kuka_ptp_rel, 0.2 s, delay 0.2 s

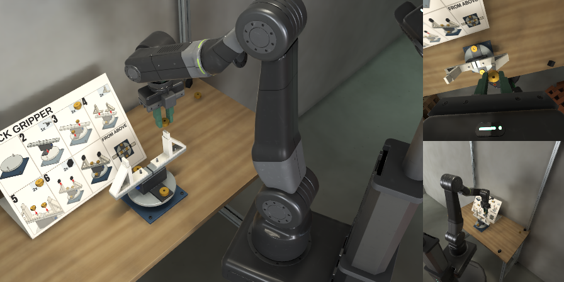R joints 3 18 98 -1 65 -156, 443 -91 260, 0 -1 -100, -45 -89 1, 23. Torso joints 498. Base. Camera -84 702 1131, 31 -63 -71, -90 -44 0

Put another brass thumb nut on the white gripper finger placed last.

PTP_REL {A1 -0.87, A2 3.30, A3 2.13, A4 0.34, A5 -5.42, A6 -1.83}
GRIP(0.0)
